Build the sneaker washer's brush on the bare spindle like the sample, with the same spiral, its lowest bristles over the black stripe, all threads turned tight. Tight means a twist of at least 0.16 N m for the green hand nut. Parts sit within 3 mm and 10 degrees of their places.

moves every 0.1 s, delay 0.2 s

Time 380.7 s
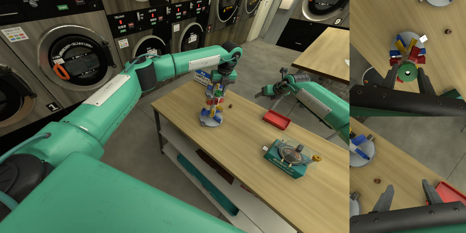C549 R626631399501584554600500499062e626577275 L554615385500600500597500477041e467564351

L498501498500558499500
L498501498500558499500
L498501498501558500500
L499501498501558500500
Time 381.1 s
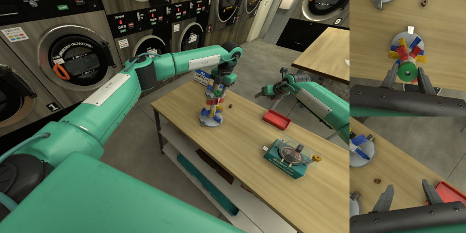C549 R626631399501584554600500499062e626577275 L554615385500600500549500413041e466563351

L499501498500558500500
L499501498500558500500
L498501498501558500500
L498501498501558500500
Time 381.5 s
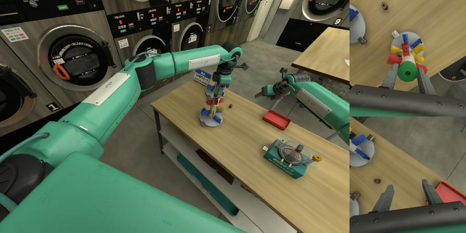C549 R626631399501584554600500499062e626577275 L554615385500600500470500405041e467563351

L498501498501558500500
L499500498500558500500
L499500498500558500500
L499500498500558499500
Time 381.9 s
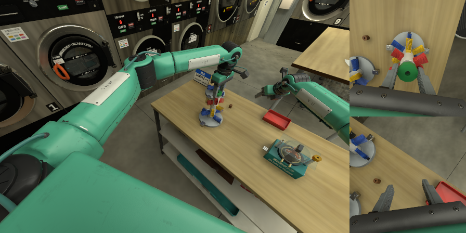C549 R626631399501584554600500499062e626577275 L554615385499600500406499466041e466562351

L499500498500558500500
L498500498501558500500
L499500498500558499500
L499500498500554500500
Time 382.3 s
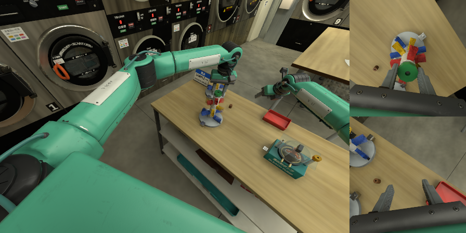C549 R626631399501584554600500499062e626577275 L554615385499600500407499536041e466562351

L499500498500535500500
hold
L499500498500503500500
hold
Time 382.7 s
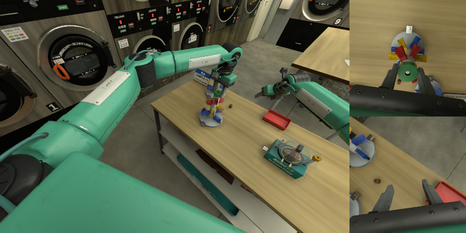C549 R626631399501584554600500499062e626577275 L554615385500600500444500583041e466561351

hold
L499500498500500500510
hold
hold
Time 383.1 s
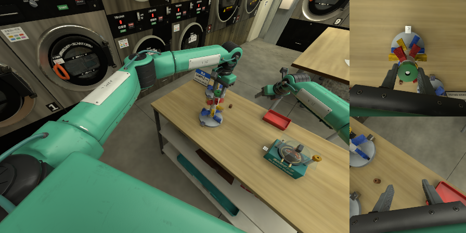C549 R626631399501584554600500499062e626577275 L554615385499600500445500584041e466561351

hold
L499499500500497499500
L499499499500479499500
L498499499500459500500
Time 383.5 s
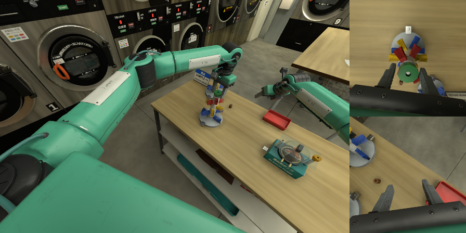C549 R626631399501584554600500499062e626577275 L554616385500600500444500583051e466562351

L498498499500448500500
L499498499500447500500
L499499499499446500500
L499499499499446500500
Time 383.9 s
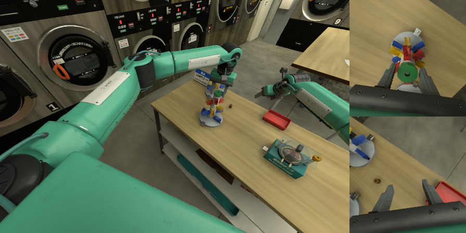C549 R626631399501584554600500499062e626577275 L554615385500600500402500522051e466562351

L499499499500446500500
L499499499500447500500
L499499499500446500500
L499499499500446500500
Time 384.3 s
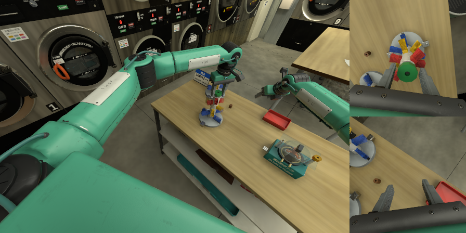C549 R626631399501584554600500499062e626577275 L554615385500600500410500456051e466562351

L499499499500446499500
L499499499500446499500
L498499499499446500500
L499499499499447500500
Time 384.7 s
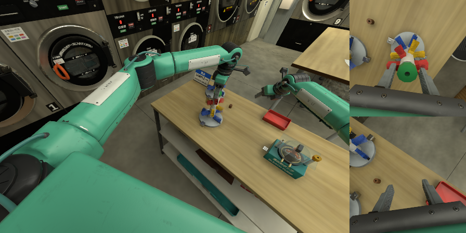C549 R626631399501584554600500499062e626577275 L554615385500600500476500403051e466563351

L499499499500447500500
L499498499500446500500e505505499
L498498499500446500500
L498499499500446500500
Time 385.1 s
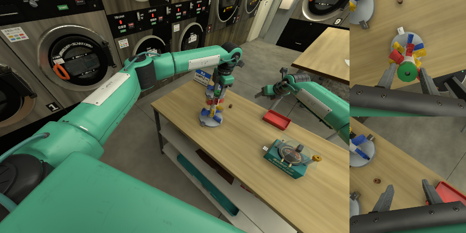C549 R626631399501584554600500499062e626577275 L554615385500600500550500414051e466563351

L499500499500446500500
L499499499499446500500
L499499499499447500500
L499499499500447500500
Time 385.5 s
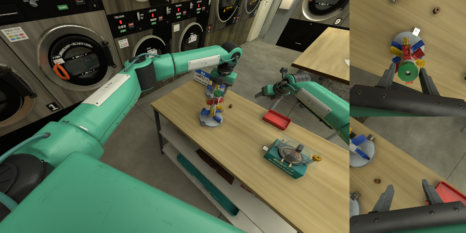C549 R626631399501584554600500499062e626577275 L554615385500600500596500473051e466564351

L499499499500446500500
L499499499500446500500
L499499499500446500500
L499499499500450500500
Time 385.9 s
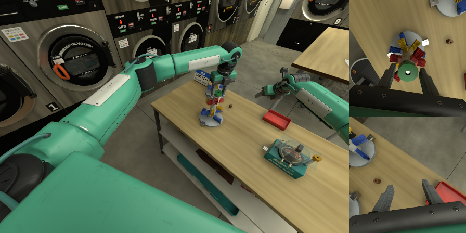C549 R626631399501584554600500499062e626577275 L554615385500600500592500539051e466565351

L498498499500468500500
L498499499500487500500
hold
hold
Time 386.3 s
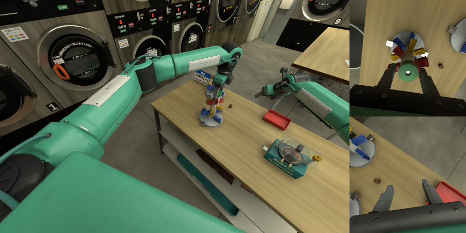C549 R626631399501584554600500499062e626577275 L554615385500600500563500578051e466565351

L499499499500501500460
L499499499500501500460
L499499499500500500460
L499498498500500500490
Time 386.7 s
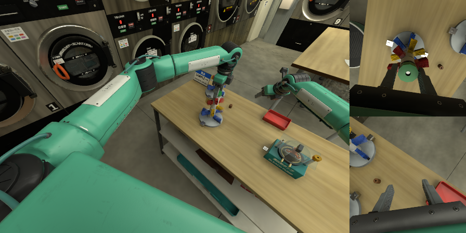C549 R626631399501584554600500499062e626577275 L554615385500600500563500577039e466565351

L499498498500504500490
L499499498500522500490
L498499498500541500500
L498499498500551500500
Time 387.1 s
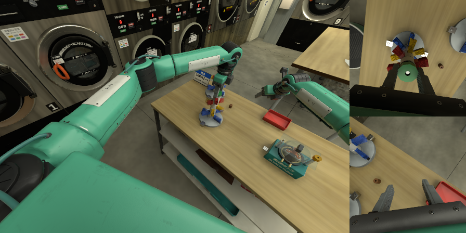C549 R626631398501584554600500499062e626577275 L554615385500600500572500569039e466565351

L498499498500554500500
L499499498500555500500
L499499498501555500500
L499499498501554500500
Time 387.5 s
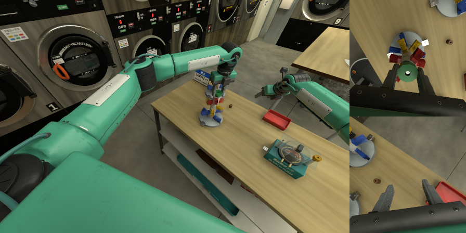C549 R626631398501584554600500499062e626577275 L554615385500600500600500502039e466564351

L498499498500554500500
L498499498500555500500
L498499498501555500500
L498499498501555500500
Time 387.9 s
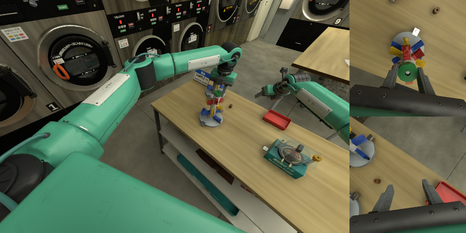C549 R626631398501584554600500499062e626577275 L554615385500600500573500431039e466564351

L499499498501554500500
L499499498501554500500
L499499498501555500500
L499499498501555500500
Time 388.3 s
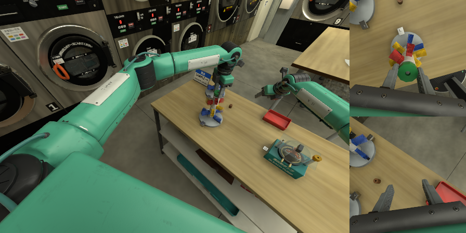C549 R626631398501584554600500499062e626577275 L554615385500600500505500400039e466563351

L498499498501555500500
L499499498501554500500
L499499498501554500500
L499499498500555499500
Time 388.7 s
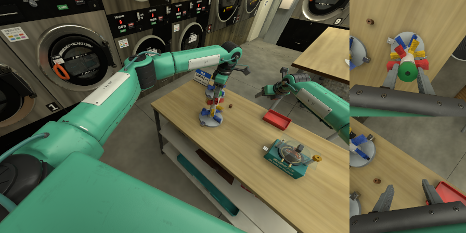C549 R626631398501584554600500499062e626577275 L554615385500600500433500426039e466562351

L499499498500555499500
L498499498500555499500
L498499498501554499500
L499499498501554500500
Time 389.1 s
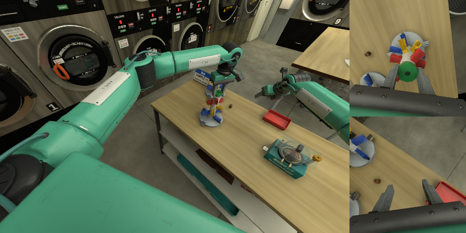C549 R626631398501584554600500499062e626577275 L554615385500600500400500504039e466562351

L499498498500555500500
L499498498500555500500
L499498498500551500500
L499498498500533500500
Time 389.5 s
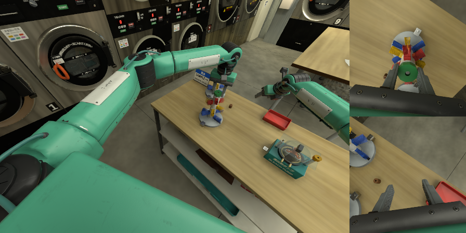C549 R626631398501584554600500499062e626577275 L554615385500600500424500565039e466561351

hold
hold
hold
L499498498500500500512
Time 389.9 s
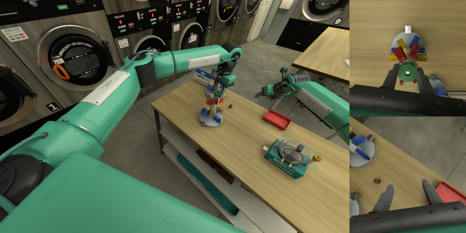C549 R626631398501584554600500499062e626577275 L554616385500600500446500584039e466561351

hold
hold
hold
L498500500500488500500
L498500500500467500500
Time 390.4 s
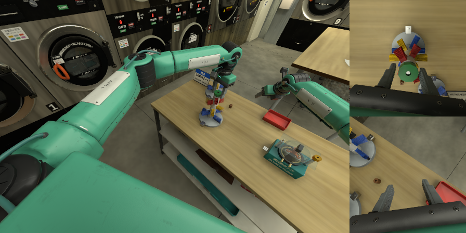C549 R626631399501584554600500499062e626577275 L554615385500600500447500585051e466561351

L499499499500452500500
L499499499500446500500
L499499499500445500500
L499499499500445500500
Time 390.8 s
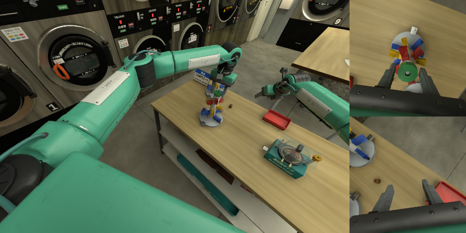C549 R626631399501584554600500499062e626577275 L554615385500600500413500549051e466561351

L499499499499446500500
L499499499499446500500
L498499499500445500500
L498499499500445500500
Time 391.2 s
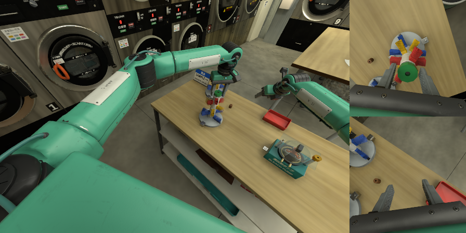C549 R626631399501584554600500499062e626577275 L554615385500600499404499474051e467562351

L499499499500445499500
L499499499500445500500
L499499499500446500500e505505499
L499499499500446500500
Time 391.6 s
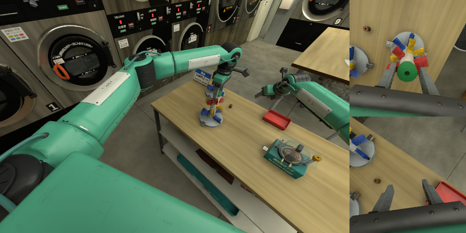C549 R626631399501584554600500499062e626577275 L554615385500600500451500413051e466562351

L499499499500445500500
L499498499500445500500
L499499499500445500500
L498499499500446500500
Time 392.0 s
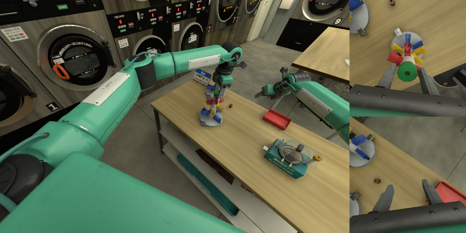C549 R626631399501584554600500499062e626577275 L554615385500600500536500407051e466563351

L498499499500446500500
L499499499499445499500
L499499499499445499500
L499499499500445500500
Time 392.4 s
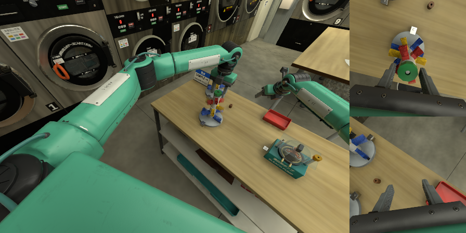C549 R626631399501584554600500499062e626577275 L554615385500600500587500451051e466563351

L499499499500446501500
L499499498500446500500
L499499499500445500500
L498499499499445500500
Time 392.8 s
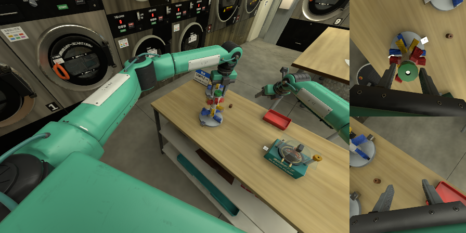C549 R626631399501584554600500499062e626577275 L554615385500600500596500526051e466564351

L499499499499445500500
L499499499500445500500e504506498
L499499499500457500500
L498499499500478500500
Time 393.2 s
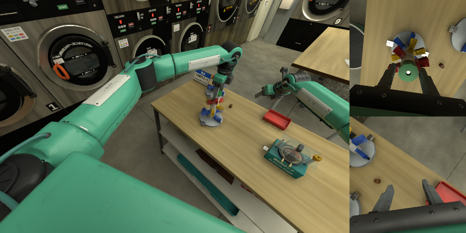C549 R626631399501584554600500499062e626577275 L554615385500600500549500587051e467565351

hold
hold
L499499499
L499499499500500500460
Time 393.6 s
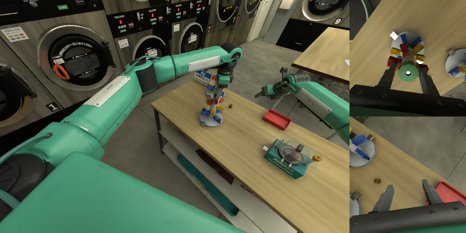C549 R626631399501584554600500499062e626577275 L554615385500600500522500598051e467566351

L499499499500500500460
L499499499500500500460
L499499498500500500490
L499499498500512500490
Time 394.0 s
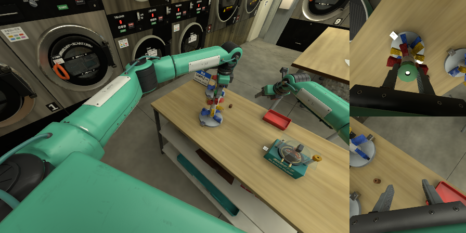C549 R626631399501584554600500499062e626577275 L554615385499600500522500598039e467566351

L499499498500533500490
L499499498500549500500
L499499498500555500500
L499499498500555499500
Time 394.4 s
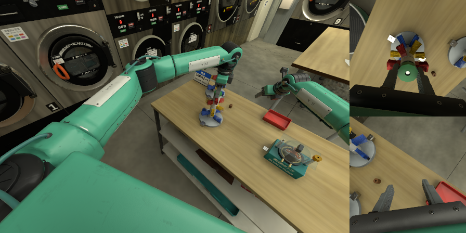C549 R626631398501584554600500499062e626577275 L554615385499600500565500576039e467566351

L499499498500555499500
L499499498501556500500
L499499498501556499500
L499499498500555499500
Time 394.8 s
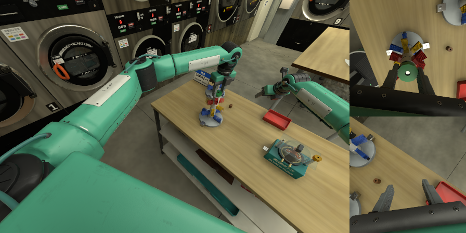C549 R626631398501584554600500499062e626577275 L554615385499600500598500518039e467565351

L499499498500555500500
L499499498500556500500
L499499498500556500500
L498499498500555500500
